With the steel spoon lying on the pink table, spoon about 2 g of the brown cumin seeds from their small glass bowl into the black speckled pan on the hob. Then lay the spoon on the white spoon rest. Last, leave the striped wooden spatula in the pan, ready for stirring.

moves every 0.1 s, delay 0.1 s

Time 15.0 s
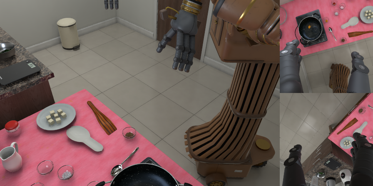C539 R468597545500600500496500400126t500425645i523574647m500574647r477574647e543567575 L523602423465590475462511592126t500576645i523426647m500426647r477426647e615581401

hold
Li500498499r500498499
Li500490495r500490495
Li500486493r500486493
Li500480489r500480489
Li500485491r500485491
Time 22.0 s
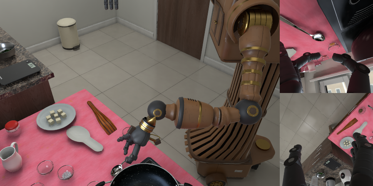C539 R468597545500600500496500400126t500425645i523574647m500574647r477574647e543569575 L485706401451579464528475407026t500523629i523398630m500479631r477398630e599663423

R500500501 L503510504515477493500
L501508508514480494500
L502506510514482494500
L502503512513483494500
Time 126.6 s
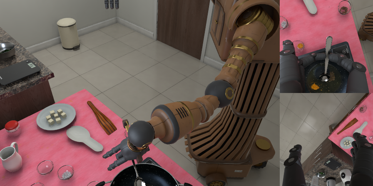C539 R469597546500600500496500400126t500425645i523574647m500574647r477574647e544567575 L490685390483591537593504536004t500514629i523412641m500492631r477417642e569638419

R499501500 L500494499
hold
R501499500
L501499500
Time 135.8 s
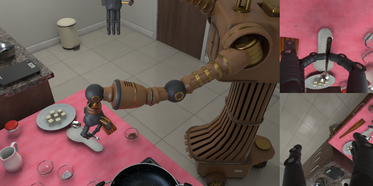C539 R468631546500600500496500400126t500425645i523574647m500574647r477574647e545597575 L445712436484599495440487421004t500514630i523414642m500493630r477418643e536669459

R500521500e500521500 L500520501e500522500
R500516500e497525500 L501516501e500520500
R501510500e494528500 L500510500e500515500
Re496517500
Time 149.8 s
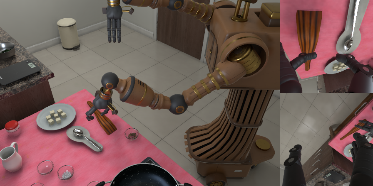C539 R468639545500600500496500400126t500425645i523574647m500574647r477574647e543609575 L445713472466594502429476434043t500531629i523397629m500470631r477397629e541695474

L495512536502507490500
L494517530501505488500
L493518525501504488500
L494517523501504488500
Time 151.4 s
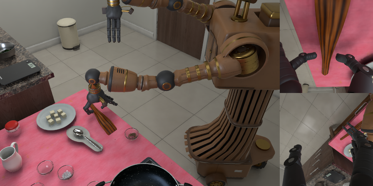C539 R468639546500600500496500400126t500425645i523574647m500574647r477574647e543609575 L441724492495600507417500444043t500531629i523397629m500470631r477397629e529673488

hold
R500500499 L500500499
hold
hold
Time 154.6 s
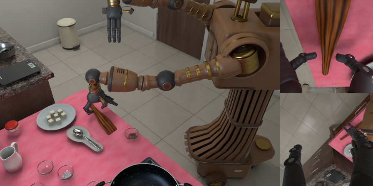C539 R468638546500600500496500400126t500425645i523574647m500574647r477574647e544608575 L441724492495600507418500443043t500531629i523397629m500470631r477397629e529673488

hold
hold
hold
hold
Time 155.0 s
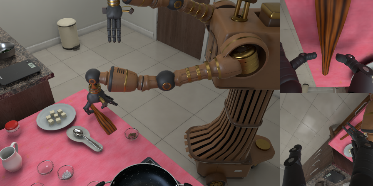C539 R468638546500600500496500400126t500425645i523574647m500574647r477574647e544608575 L441724492495600507418500443043t500531629i523397629m500470631r477397629e529673488

hold
hold
hold
hold
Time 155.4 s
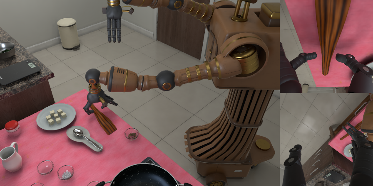C539 R468638546500600500496500400126t500425645i523574647m500574647r477574647e544608575 L441724492495600507418500443043t500531629i523397629m500470631r477397629e529673488

hold
hold
L500503500
L500507500500499500500
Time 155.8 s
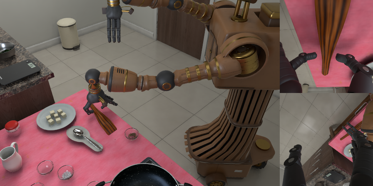C539 R468639546500600500496500400126t500425645i523574647m500574647r477574647e544608575 L441725492495600507417500444043t500531629i523397629m500470631r477397629e529673488

L500509500
L499511499
Re501501500 L499508499
L500503499
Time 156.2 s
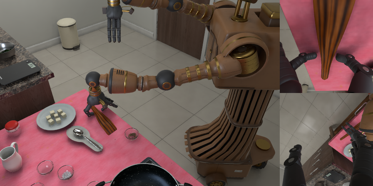C539 R468639546500600500496500400126t500425645i523574647m500574647r477574647e543610575 L440729492496600507418500443043t500531629i523397629m500470630r477397629e529672488

hold
Lt500501500
hold
R500500501 L500501501
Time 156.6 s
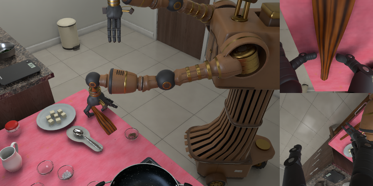C539 R468638545500600500496500400126t500425645i523574647m500574647r477574647e543610575 L441729492495600507418500443043t500531629i523397629m500470630r477397629e529672488

hold
hold
hold
hold
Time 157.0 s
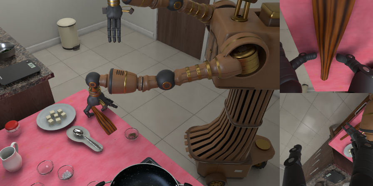C539 R468638546500600500496500400126t500425645i523574647m500574647r477574647e543609575 L441729492495600507418500443043t500532629i523397629m500470630r477397629e529672488

hold
hold
Lm500499501
hold
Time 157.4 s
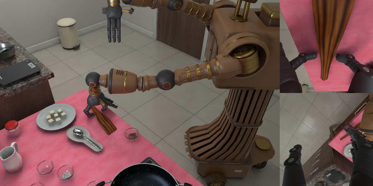C539 R468638546500600500496500400126t500425645i523574647m500574647r477574647e543609575 L441729492495600507418500443043t500532629i523397629m500470630r477397629e529672488

hold
hold
Lm500499502
Lt500494500m500504501
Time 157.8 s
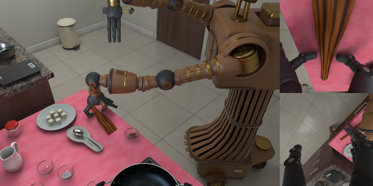C539 R468638546500600500496500400126t500425645i523574647m500574647r477574647e543609575 L441729492495600507418500443043t500532629i523397629m500470630r477397629e529672488

hold
Lm500505500
Lt500496500m500505500
Lm500505500
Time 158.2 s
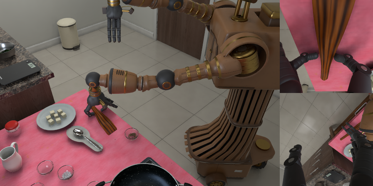C539 R468638546500600500496500400126t500425645i523574647m500574647r477574647e543609575 L441729492495600507418500443034t500526629i523397629m500475630r477397629e529672488

Lt500503500m500505500
Lt500501500m500502500
Lt500499499i500503503m500504498r500504503
Li500506505r500506505
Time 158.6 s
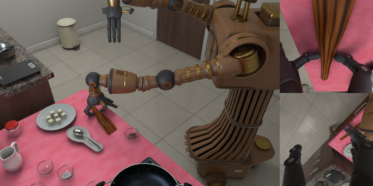C539 R468638545500600500496500400126t500425645i523574647m500574647r477574647e543609575 L441729492495600507418500443031t500527629i523398629m500478630r477398630e529672488

R500500500 L500501500t500496499m500504499r500506505
R500500501 L499501501r500505504
Re501499501 Li500504503r500505504
Li500504503m500504499
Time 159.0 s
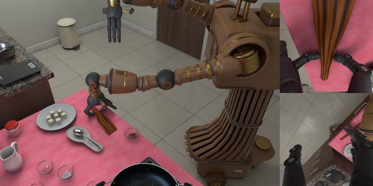C539 R468638546500600500496500400126t500425645i523574647m500574647r477574647e544608575 L441729492495600507418500443030t500526628i523404634m500478630r477405635e529671488

L500501501
hold
hold
L501501500
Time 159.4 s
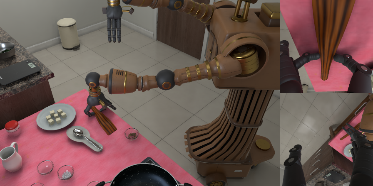C539 R468638546500600500496500400126t500425645i523574647m500574647r477574647e543609575 L440729492495600507418500443029t500525628i523407637m500478629r477407637e529672488

hold
L501500500
L500499500
R500499500 L500497500
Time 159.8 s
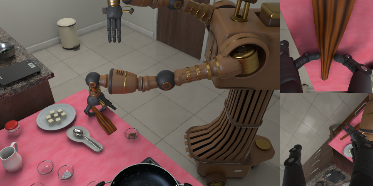C539 R468639546500600500496500400126t500425645i523574647m500574647r477574647e543609575 L441729492495600507418500443029t500525628i523407637m500478629r477407637e529672488

L501493500
L501488500t500496499i500502501m500506499r500501501
L502484500i500503502m500507498r500502501
Re501496500 L503481499t500495498i500504502m500508497r500503502
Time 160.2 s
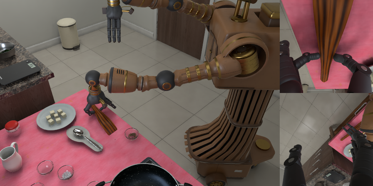C539 R468638546500600500496500400126t500425645i523574647m500574647r477574647e543610575 L441725492495600507418500443029t500525629i523409638m500478631r477408637e529673488

L504480498t500494498i500504503m500509497
L503482498i500505503m500509496r500504502
L502488499
L501493500t500493497i500504502m500511495r500505503
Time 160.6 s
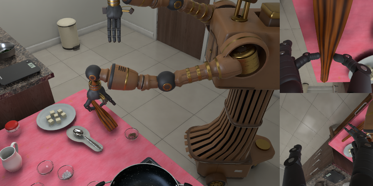C539 R468638545500600500496500400126t500425645i523574647m500574647r477574647e543609575 L442718491495600507418500443029t500525629i523413641m500478631r477412640e530674487

Lt500492496i500504502m500512494r500506503
Li500505503m500513494r500507504
L501499500i500505503r500506503
hold
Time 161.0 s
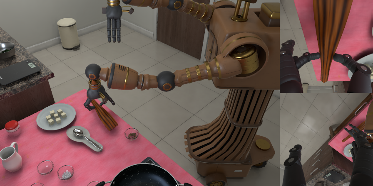C539 R468639546500600500496500400126t500425645i523574647m500574647r477574647e543609575 L442717491495600507418500443029t500525629i523419644m500478631r477419644e530674487

L501499500
hold
R500500499 Lr500502501
hold
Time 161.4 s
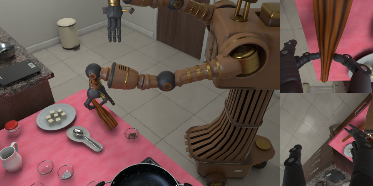C539 R468638546500600500496500400126t500425645i523574647m500574647r477574647e543609575 L442717491495600507418500443029t500525629i523420645m500478631r477421644e530673487

hold
hold
hold
hold
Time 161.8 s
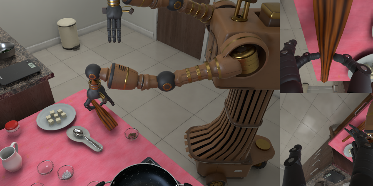C539 R468638545500600500496500400126t500425645i523574647m500574647r477574647e543609575 L442717491495600507418500443029t500525629i523420645m500478631r477422645e530673487

hold
hold
hold
hold
